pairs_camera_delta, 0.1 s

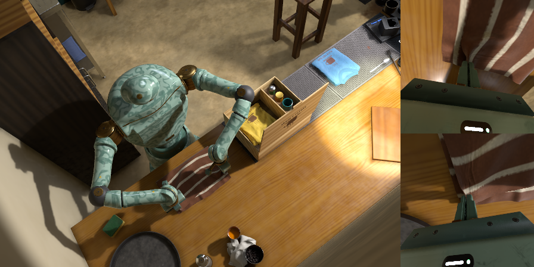R -114 361 1663, 15 42 89, 79 -59 15, 2. L 112 178 1715, 15 43 89, -59 -68 44, 2. Base. Camera 1650, -15 -43 -89

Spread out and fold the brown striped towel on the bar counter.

R: position x=+6 y=+8 z=-2 rotation rx=-0.3 ry=+0.3 rz=-0.1 grip=-2 | L: position x=+6 y=+8 z=-1 rotation rx=+0.0 ry=+0.0 rz=+0.1 grip=-2 | base forward=+0 left=+0 turn_left=+0.0
